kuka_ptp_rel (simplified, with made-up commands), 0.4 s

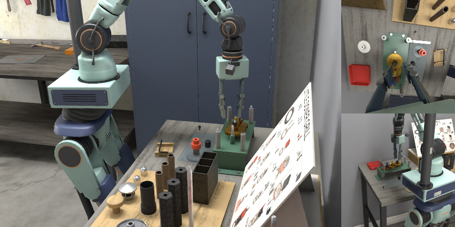R joints -8 34 -19 107 16 41 59, 498 -64 168, -1 0 -100, -98 -19 1, 37. Torso joints 417. Base. Camera 490 -1288 672, -15 91 -38, 99 14 -5

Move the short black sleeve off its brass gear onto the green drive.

PTP_REL {A1 1.60, A2 3.99, A3 1.01, A4 -2.29, A5 1.78, A6 -1.72, A7 -0.32}
